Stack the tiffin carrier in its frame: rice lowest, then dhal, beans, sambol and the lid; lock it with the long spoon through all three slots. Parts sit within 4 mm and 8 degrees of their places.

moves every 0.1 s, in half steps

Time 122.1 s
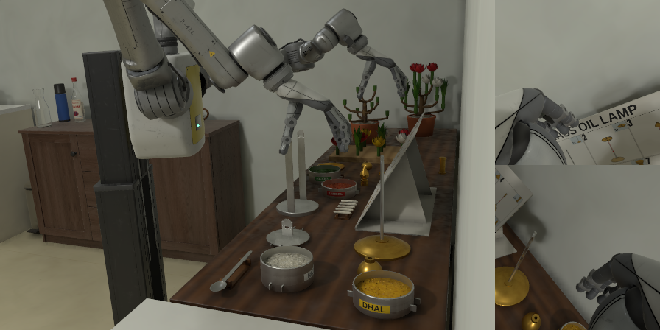C514 R531557503500600501600500496104t509490633i525612635m507613635r489613631e435453497 L595547623500600500400500504104t509510633i525388635m507387635r489387631e541520707

R498498503 L498498503
B497502502
B490508506
R495496504 B480515512
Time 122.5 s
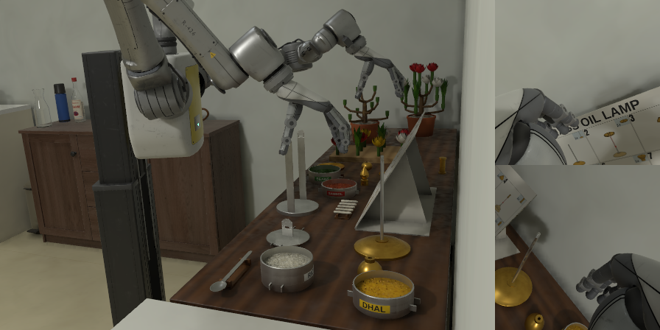C514 R530558506499600501600501498104t509490633i525612635m507613635r489613631e434453498 L593547627499600501400499502104t509510633i525388635m507387635r489387631e538520709

B469522518
B461527523
B455532527
B450534529
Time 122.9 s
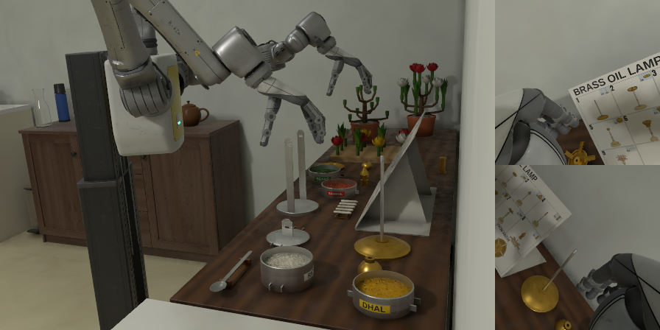C514 R519557528500600501600500505104t509490633i525612635m507613635r489613631e426452511 L573547653500600500400500495104t509510633i525388635m507387635r489387631e515520728

B448536530
B449536530
B451534529
B455531527
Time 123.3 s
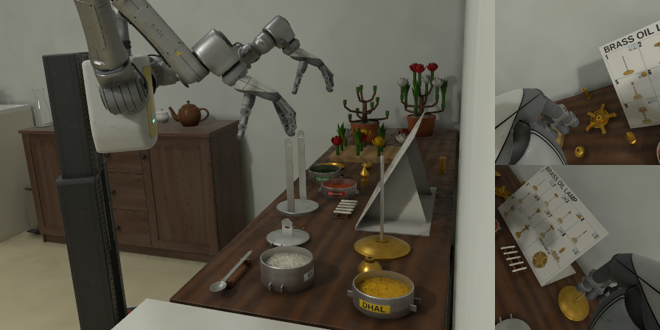C514 R504557552500600500599500514104t509490633i525612635m507613635r489613631e413453527 L547547682500600500401500486104t509510633i525388635m507387635r489387631e483520751

B462527523
B471521518
B480514512
B490507506
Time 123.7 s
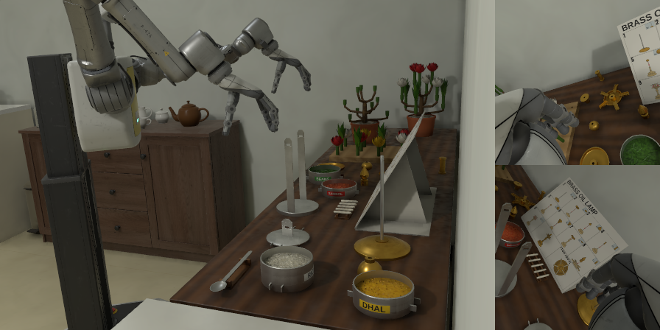C514 R496556565500600500598500519104t509490633i525612635m507613635r489613631e406453536 L532547696500600500402500481104t509510633i525388635m507387635r489387631e462520764

hold
hold
hold
hold
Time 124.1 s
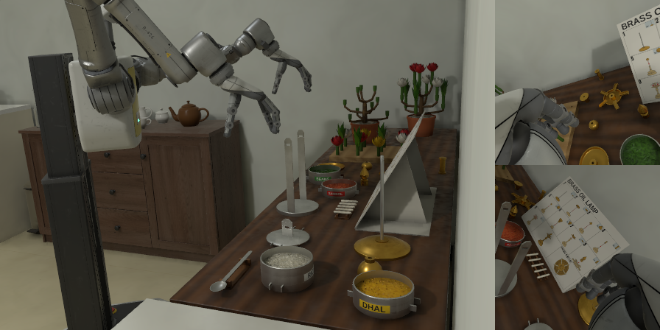C514 R497557564499600501598500519104t509490633i525612635m507613635r489613631e405453536 L533547695500600500402500481104t509510633i525388635m507387635r489387631e461520765

hold
hold
hold
hold
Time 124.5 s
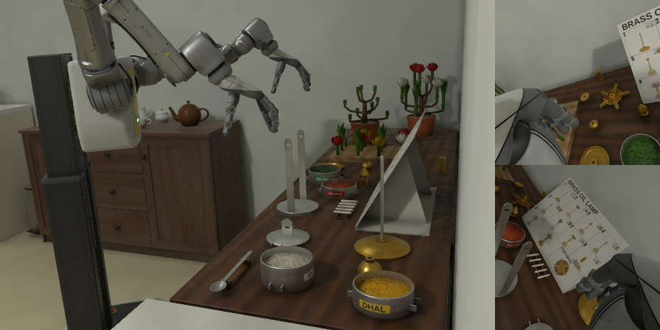C514 R496557564500600501598500519104t509490633i525612635m507613635r489613631e405453536 L532547696500600500402500481104t509510633i525388635m507387635r489387631e461520765

Ri500501500
Rt499495498i500508497m500503498r500501499
Rt498485493i500520489m500513493r500508496
Rt497476486i500526481m500523484r500518489
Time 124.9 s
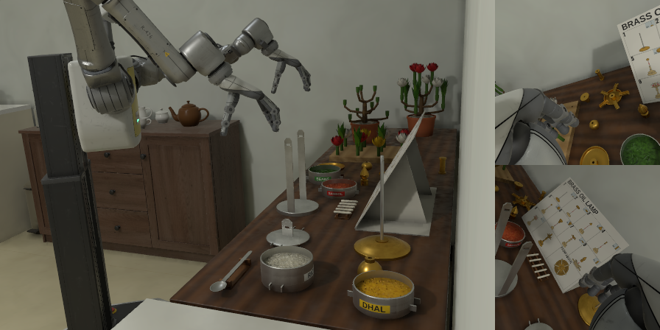C514 R496557564500600501598500519104t508480629i525625629m507621631r489618629e405453536 L532547696500600500402500481104t509510633i525388635m507387635r489387631e461520765

Rt498477484i500520483m500522482r500524482
Rt499486488i500512486m500513488r500517486
Ri500506492m500509491r500513488
hold
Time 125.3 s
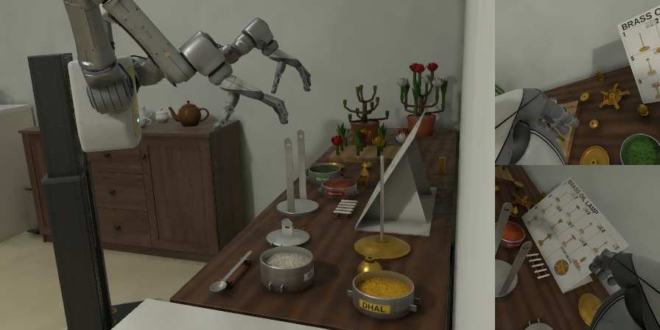C514 R496557564500600501598500519104t506462615i525642612m507641614r488641611e405453536 L532547696500600500402500481104t509510633i525388635m507387635r489387631e461520765

Rt500499499m500503497
R499502494500502500500t500503502i500497503m500497503r500496504
R506518475500508500500t501507505i500493507m500493508r500491508
R513536452500514500500t501508508i500490509m500490509r500489510
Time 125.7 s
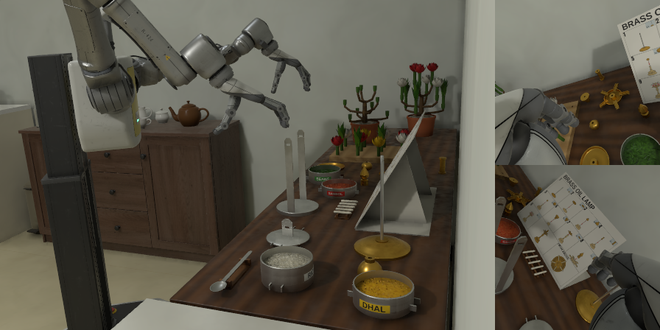C514 R497560561499600501599500515104t506466618i525638617m507638618r489637615e406455534 L532547696500600500402500481104t509510633i525388635m507387635r489387631e461520765

R518548434500520500500t501511509i500489510m500489510r500489509
R520556425498522499500t500503504i500495505m500495505r500495504
R521558424498522499500t500503502i500495504m500495504r500496503
R523558425498524499500t500502501
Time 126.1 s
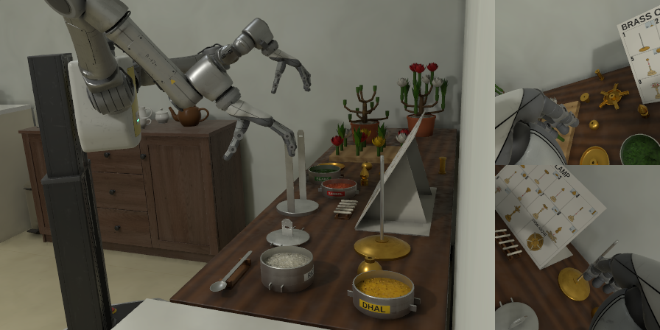C514 R503572544500600501600500499104t507472625i525629624m507629625r489629622e409468521 L532547696500600500402500481104t509510633i525388635m507387635r489387631e461520765

R522558427498524499500i500497502
R521556424498522499500t499503501i500496501m500498500
R521556424498522499500t500496497i500499500m500500501
R521558424498524499500t500499499
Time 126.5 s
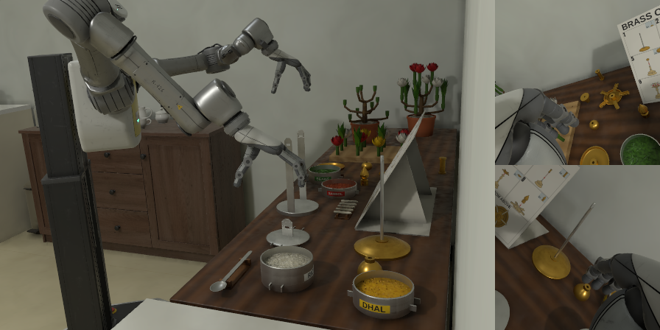C514 R508585528500600501598500481104t507475626i525626626m507627626r489628622e413480512 L532547696500600500402500481104t509510633i525388635m507387635r489387631e461520765

R521558424498524499500i500502500m500501500
R523556425498522499500
R521556424498524499500
R520552428498522499500
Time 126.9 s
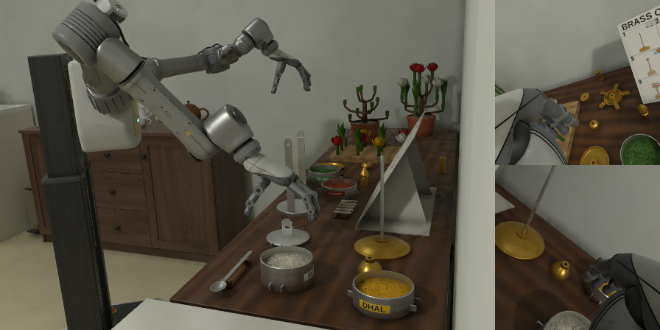C514 R513599511500600501593501464104t507475626i525627626m507628626r489628622e418493507 L532547696500600500402500481104t509510633i525388635m507387635r489387631e461520765

R517544440498518499500
R511530458498514499500
R504512481
hold
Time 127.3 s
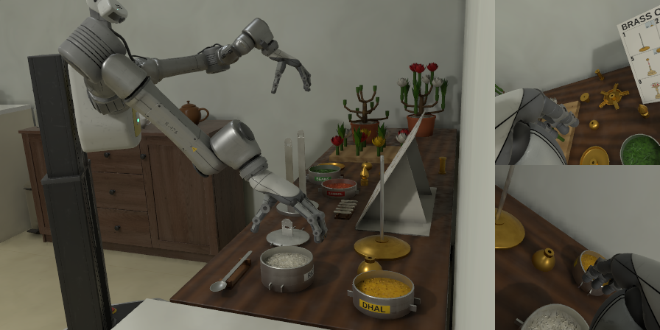C514 R516604503500600501590501457104t507475626i525627626m507628626r489628622e421500504 L532547696500600500402500481104t509510633i525388635m507387635r489387631e461520765

hold
hold
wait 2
R496496502
hold
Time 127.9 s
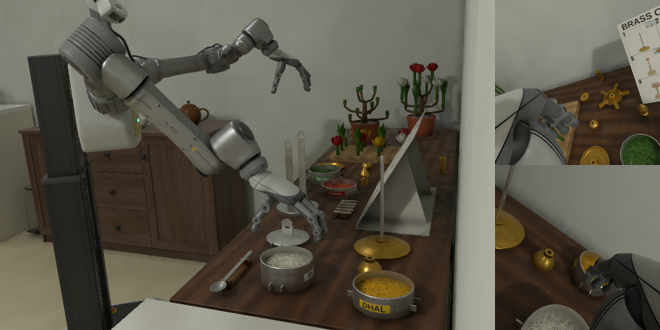C514 R516604503500600500590500457104t507475626i525627626m507628626r489628622e421500504 L532547696500600500402500481104t509510633i525388635m507387635r489387631e461520765

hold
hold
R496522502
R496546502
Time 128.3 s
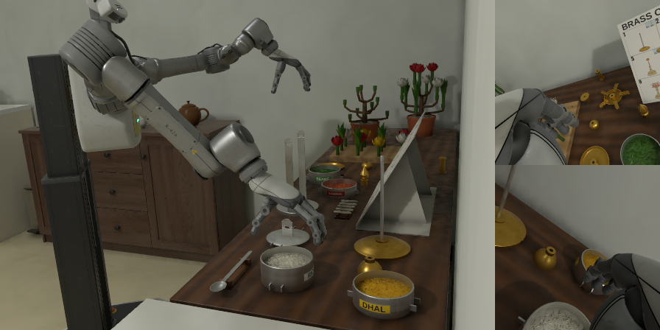C514 R515608503500600500590500457104t507475626i525627626m507628626r489628622e421502504 L532547696500600500402500481104t509510633i525388635m507387635r489387631e461520765

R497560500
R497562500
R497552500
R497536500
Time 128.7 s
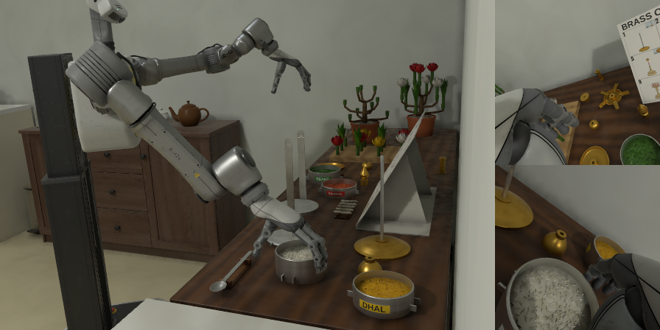C514 R515620503500600500590500457104t507475626i525628625m507628626r489628622e424512502 L532547696500600500402500481104t509510633i525388635m507387635r489387631e461520765

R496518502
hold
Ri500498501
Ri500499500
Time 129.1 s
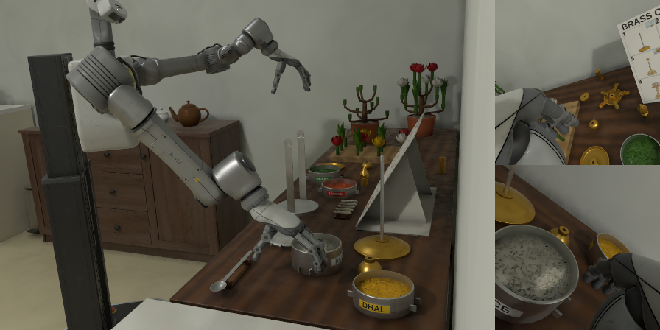C514 R515622503500600500590500457104t507475626i525627626m507628626r489628622e424515502 L532547696500600500402500481104t509510633i525388635m507387635r489387631e461520765

R499492502
R499470502
R497448500
R496440502
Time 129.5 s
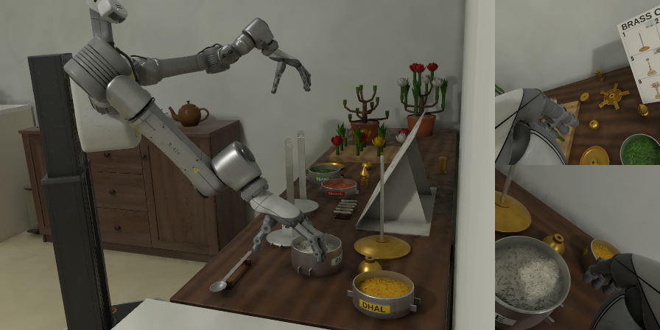C514 R515615503500600500590500457104t507475626i525627626m507628626r489628622e423510502 L532547696500600500402500481104t509510633i525388635m507387635r489387631e461520765

R496446502
R496468502
R497488500
hold
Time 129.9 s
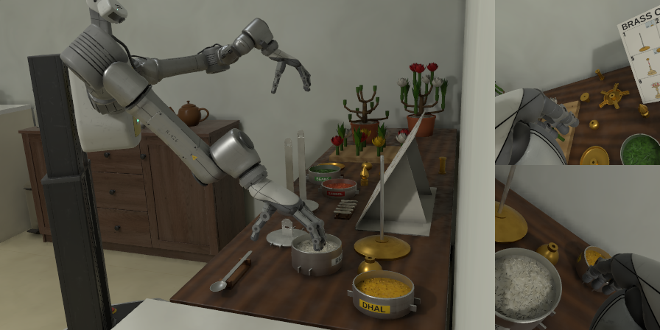C514 R515609503500600500590500457104t507475626i525627626m507628626r489628622e422504503 L532547696500600500402500481104t509510633i525388635m507387635r489387631e461520765

hold
R517500520500506500500
R542502541498510499500
R559506555497512500500
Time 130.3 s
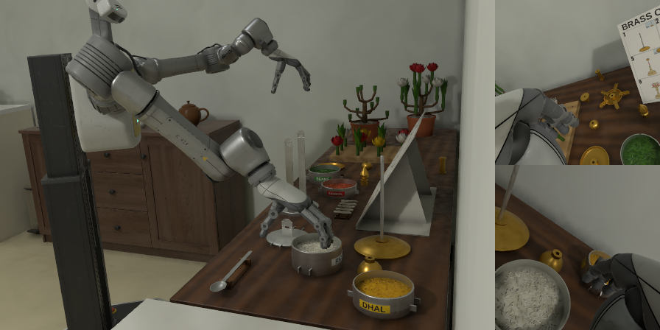C514 R521610508500600500588500453104t507475626i525627626m507628626r489628622e424509503 L532547696500600500402500481104t509510633i525388635m507387635r489387631e461520765

R564512562499512502500
R554528555500510500500
R537544537498508499500
R517544517
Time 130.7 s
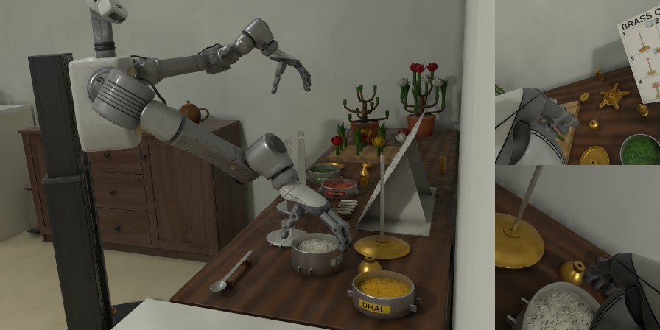C514 R532618518499600500584501446104t507475626i525627626m507628626r489628622e434526503 L532547696500600500402500481104t509510633i525388635m507387635r489387631e461520765

R502536507
R496518502
R497504500
hold
hold
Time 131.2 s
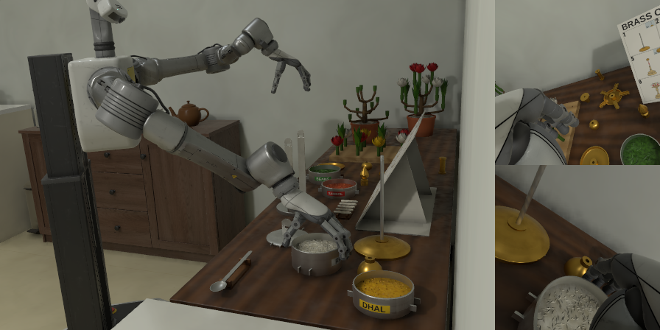C514 R532622518500600499585500447104t507475626i525627626m507628626r489628622e435531504 L532547696500600500402500481104t509510633i525388635m507387635r489387631e461520765

R499470502
R499444502
R496436502
R496446502
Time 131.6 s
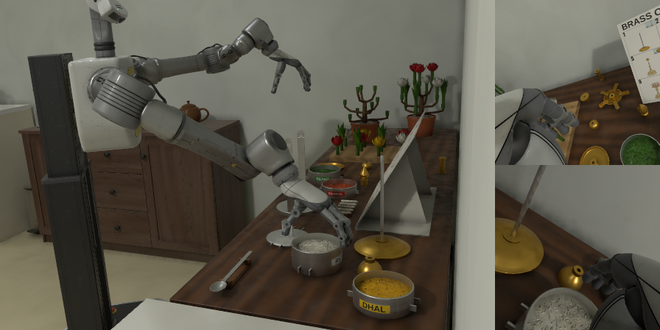C514 R532613518500600499585500447104t507475626i525627626m507628626r489628622e433525503 L532547696500600500402500481104t509510633i525388635m507387635r489387631e461520765

R497468500
hold
hold
hold
